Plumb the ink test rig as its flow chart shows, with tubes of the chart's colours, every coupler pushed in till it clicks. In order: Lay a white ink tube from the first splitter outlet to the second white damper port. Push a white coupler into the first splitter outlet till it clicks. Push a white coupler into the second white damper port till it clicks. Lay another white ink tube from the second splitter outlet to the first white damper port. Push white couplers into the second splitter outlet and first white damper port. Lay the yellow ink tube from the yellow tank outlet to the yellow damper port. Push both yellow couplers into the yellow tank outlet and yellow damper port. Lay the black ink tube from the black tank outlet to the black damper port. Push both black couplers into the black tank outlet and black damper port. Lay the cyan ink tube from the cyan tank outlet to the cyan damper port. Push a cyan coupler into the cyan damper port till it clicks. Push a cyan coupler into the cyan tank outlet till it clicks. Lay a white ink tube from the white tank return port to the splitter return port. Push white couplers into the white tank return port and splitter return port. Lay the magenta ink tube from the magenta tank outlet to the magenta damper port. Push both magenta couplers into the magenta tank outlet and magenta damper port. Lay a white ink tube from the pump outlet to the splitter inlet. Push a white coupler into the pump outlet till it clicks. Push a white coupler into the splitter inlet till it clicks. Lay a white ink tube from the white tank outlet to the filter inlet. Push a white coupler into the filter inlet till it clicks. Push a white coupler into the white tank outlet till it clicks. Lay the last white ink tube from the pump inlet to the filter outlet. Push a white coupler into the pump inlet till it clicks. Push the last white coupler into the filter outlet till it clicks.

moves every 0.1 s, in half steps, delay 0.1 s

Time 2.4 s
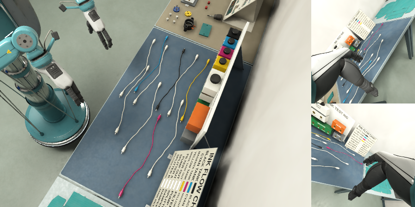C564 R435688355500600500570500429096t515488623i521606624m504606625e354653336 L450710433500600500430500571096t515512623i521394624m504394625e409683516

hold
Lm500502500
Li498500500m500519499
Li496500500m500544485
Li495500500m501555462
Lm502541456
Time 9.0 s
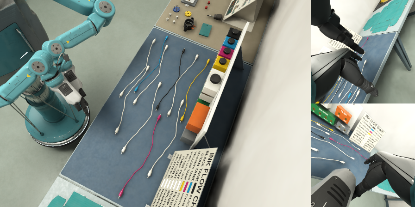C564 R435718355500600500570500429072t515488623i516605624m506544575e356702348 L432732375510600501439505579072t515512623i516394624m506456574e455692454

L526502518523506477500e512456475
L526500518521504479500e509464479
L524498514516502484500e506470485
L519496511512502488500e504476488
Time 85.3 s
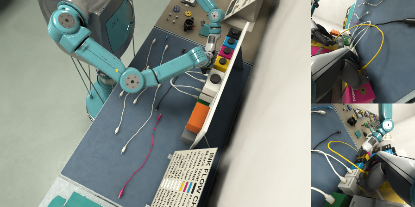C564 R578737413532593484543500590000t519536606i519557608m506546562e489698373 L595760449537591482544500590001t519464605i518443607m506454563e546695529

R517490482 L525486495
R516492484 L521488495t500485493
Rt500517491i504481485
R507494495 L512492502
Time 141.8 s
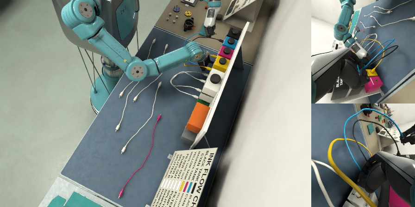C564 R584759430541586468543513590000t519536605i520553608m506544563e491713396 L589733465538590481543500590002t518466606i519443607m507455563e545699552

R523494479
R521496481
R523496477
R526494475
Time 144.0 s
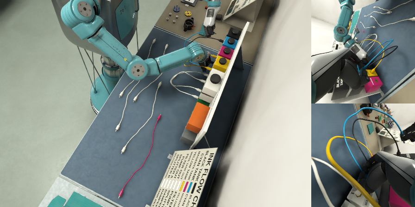C564 R585759430541586469542512590000t519536604i520553606m506545562e492712396 L588732465539590481543500590002t518466606i519443607m507455563e545699552

R533496464
R524494475
R514494484
R512494486
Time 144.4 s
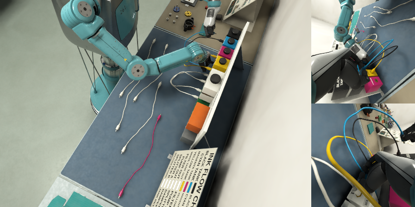C564 R585759430541586469542512590000t519536604i520553606m506545562e492712396 L588733465538590481543500590002t518466606i519443607m507455563e545699552

R514496486
R514496486
hold
hold
R509498491
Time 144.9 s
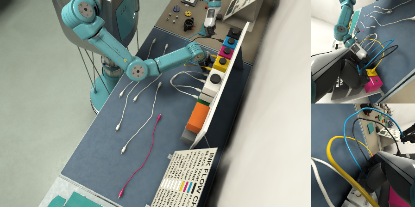C564 R585759430541586469543512590000t519537604i519553607m506545562e492712396 L589733465538590481543500590002t518466606i519443607m507455563e545699552

R505498495
R500500498
R498500502
R498500502
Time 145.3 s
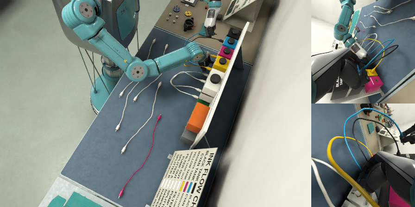C564 R585759430542585468543512589000t518537605i519553607m506545562e491713396 L589733465538590481543500590002t518466606i519443607m507455563e545699552

Rt502518490i504482488
Rt502514493i503486491m500500499
Rt501510495i502489493
Rt501509496i502490494
hold
Rt501508497i501492495m500500502
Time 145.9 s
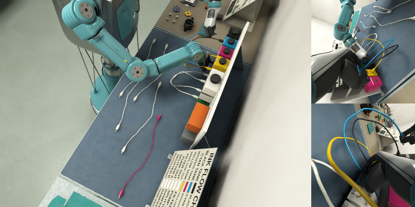C564 R585758430541585468543512589000t517536606i520553608m506545561e491713396 L589733465538590481543500590002t518466606i519443607m507455563e545699552

R498500502t501502499i500500497m500499505
R492498501t501496501i499509500m500499507
R484494502t500493502i498511500m500499511
R475488494501500504500t500492502i498511500m500499508 L499500492
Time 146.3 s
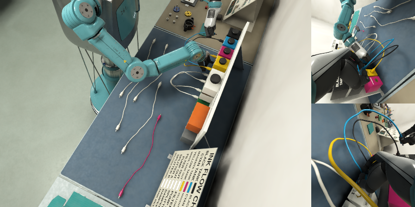C564 R584758430541585468543512589002t518534606i519558607m506544567e491713396 L589733465538590481543500590002t518466606i519443607m507455563e545699552

R469482479505502509500t500496500i499505500 L495504477
R462478466506502513500 L490508454
R457476460508502515500 L487510436
R455476459508502515500 L488510428
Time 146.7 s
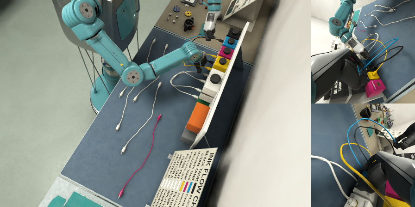C564 R576754426535589470543513589011t518529607i518566608m506543574e487714390 L588734458538591481543500590002t518466606i519443607m507455563e545700548

R457478462506502513500 L490512428
R464482469504502513500 L501508439
R471486476505502511500 L516506460
R482490483 L523504479
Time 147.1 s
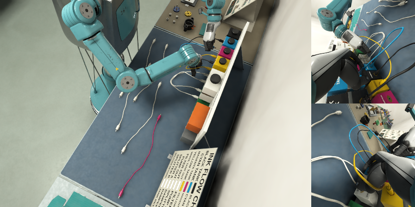C564 R568750418526593474543513589010t518529607i518566608m506543574e483713382 L587736444538591481543500590002t518466606i519443607m507455563e547701536

R491496493502500502500
hold
hold
hold
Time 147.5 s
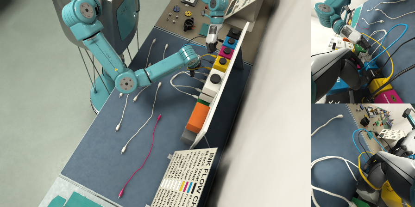C564 R566749417524594475543513589010t517529607i518566608m506543574e482712381 L589737443538590481543500590002t518466606i519443607m507455563e547700532

Rt500499499
hold
hold
hold
Rt501498501 L502502498
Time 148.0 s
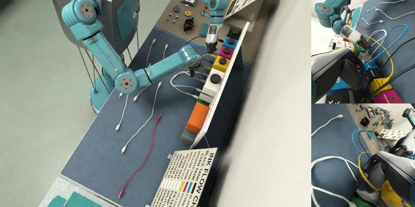C564 R566749417524594475543513589010t517529605i518566608m506543574e482712381 L589737443538590481543500590002t518466606i519443607m507455563e547700532

L505502497
L505500495
L505498495
L507500497
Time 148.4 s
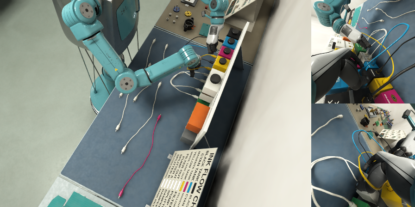C564 R566749417524594475543513589011t517528606i518566608m506543574e482712381 L590737442538590481543500590002t518466606i519443607m507455563e547700531

L506500499
hold
Rt501500500 L502498498t500493498i502509494
Lt500491497i502511493
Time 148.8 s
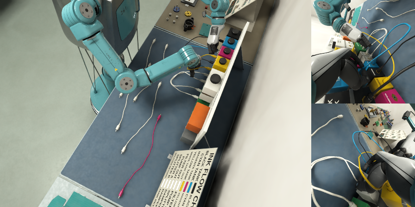C564 R566749417524594475543513589011t517528606i518566608m506543574e482712381 L591737442538591481543500590002t518466606i519443607m507455563e548700530

Lt501489495i503512491
Lt501486494i503514490
Lt501485493i503515489
Lt501483492i504517487
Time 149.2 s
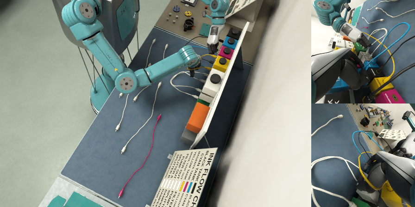C564 R566749417524594475543513589010t518529606i518566608m506543574e482712381 L591737442538590481543500590001t518465606i519443607m507455563e548700530

hold
Rt500499501 Lt501484492
L504496499
L508494497
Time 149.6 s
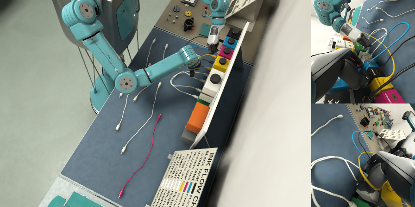C564 R566749417524594475543513589011t518529607i518566608m506543574e482712381 L591737442538591481543500590001t518465606i519443607m507455563e548700530

Rt500499500 L514490498
L519486497
L517486496
L515490496
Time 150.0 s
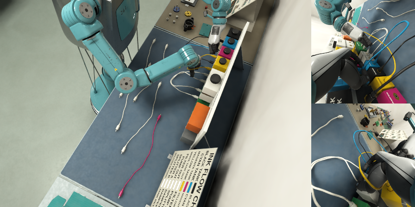C564 R565749417524594475543513589011t517529607i518566608m506543574e482712381 L592736441538591481544500590001t519465606i519443607m507455563e548699529

L510492499
L504494501
L502496502
L502496500500500500500
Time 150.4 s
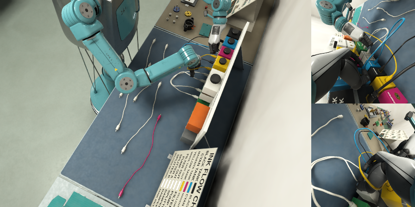C564 R566749417524594475543513589011t517529607i518566608m506543574e482712381 L592735441538591481543500590001t519465606i519443607m507455563e548698529

Rt501499499
hold
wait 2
L502498498t500492497i502510494
Rt501500501 L502500498500500498500t500500499i500501500
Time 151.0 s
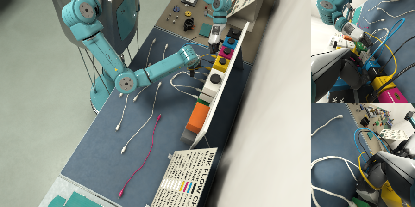C564 R566749417524594475543513589011t518529606i518566608m506543574e482712381 L592735441538591481544500590001t519465606i519443607m507455563e548698529

L496502501499500494500t500501500i500499500
L489502507495500489500t499502500i499498500
L482502510494500487500t500502500i500498500
Rt500499500 L482502510496500487500t500503500i500498499
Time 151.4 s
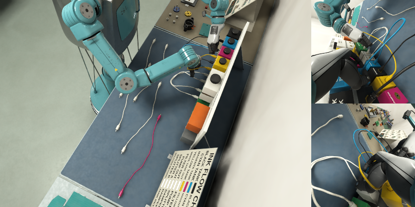C564 R566749417524594475543513589010t518529607i518566608m506543574e482712381 L591736442543588480544500590004t519467606i518441608m507455563e548700531

L487502506t500502500i500497500m500500501
L496500501498500498500t499501500i499497500m500501505
Lm500502507
Rt500499500 L500500500t499500500m500502508
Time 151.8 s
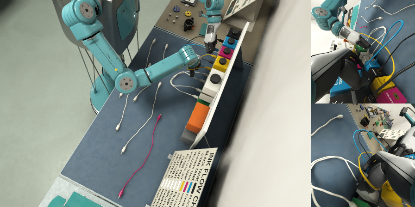C564 R566749417524594475543513589010t518529606i518566608m506543574e482712381 L589736443547586478544500590007t519469606i518438607m507456566e546702535

Lm500500506
Lm500499504
Lm500500502
Lm500500501
Lt499498500i500502500m500500501
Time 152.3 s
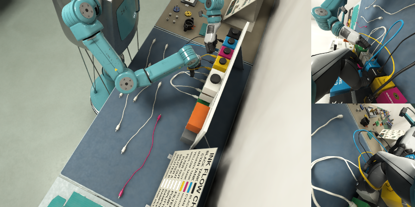C564 R566749417524594475543513589010t518529606i518566608m506543574e482712381 L589736443547586478544500590007t518469606i518437607m507457574e546702535

Rt500499500 Lt499495500i500505500
hold
Li501505500
Li500505500
Lt500499500i500505500
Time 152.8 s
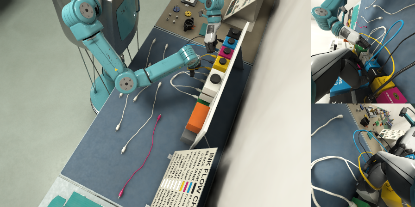C564 R566749417524594475543513589011t518529606i518566608m506543574e482712381 L589736443547586478544500590000t517465606i518442608m507457574e546702535

Lt500503500i500500499
Lt501495497i501505496m500500498
Rt500499499 Lt502487492i503511492m500500497
Lt502483490i503516490m500500497
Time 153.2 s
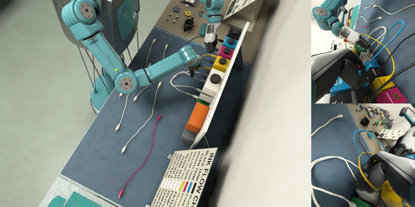C564 R566749417524594475543513589011t518529606i518566608m506543574e482712381 L589736443547586478544500590000t517465606i519444607m507457574e546702535

Lm500500497
Rt500498500 L500496500t502486492i503514492m500500497
L502494500t501490494i502510494m500500497
L506494499t501492496i501508496m500500497
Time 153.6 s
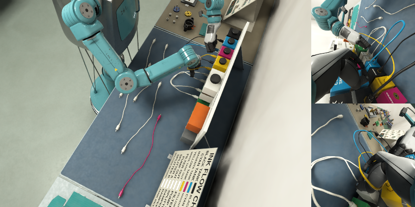C564 R566749417524594475543513589011t517529605i518566608m506543574e482712381 L589736443546586478544500590000t518464606i519445607m507457570e546702535

L512496498t501491495i502508495m500500497
L515498496t501488494i502511494m500500497
L517498496t501486492i502513492m500500497
Lt500485492i501515491
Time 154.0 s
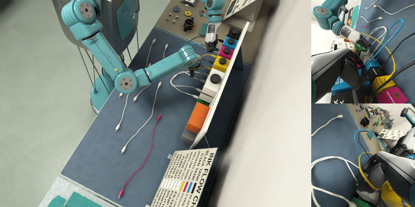C564 R566749417524594475543513589012t517528605i518566608m506543574e482712381 L590735443546586478544500590000t519464606i521445607m507456566e546701535

Rt500498501 L513496496t500483490i501516489m500499498
Lt501482489i502518488
Lm500499499
hold
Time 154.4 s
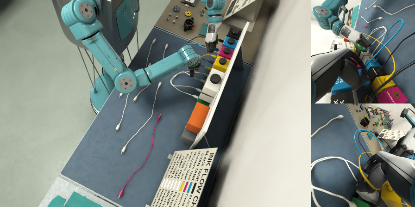C564 R565749417524594475543513589012t517527606i518566608m506543574e482712381 L590735443546586478544500590000t519464606i520445608m507456563e546701534

hold
Rt501498500 L519496495
L521494493
L525494493
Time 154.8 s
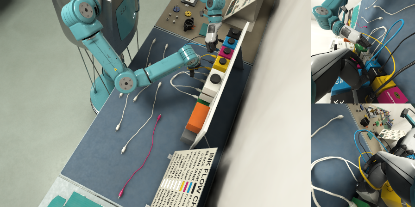C564 R565749417524594475543513589013t517527606i518566608m506543574e482712381 L590735443546586478544500590000t519464606i520445608m507455563e547701534

L529496494
L533496495
L529496496
Rt501498500
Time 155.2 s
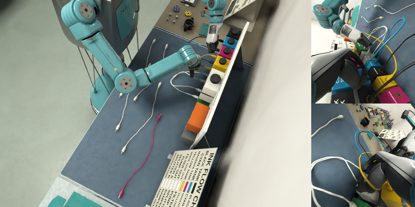C564 R565749417524594475543513589014t517526606i518566608m506543574e482712381 L591735442545586478545500590000t520464606i520445607m507455563e547701533

hold
L518496499
L508496501
L506496503
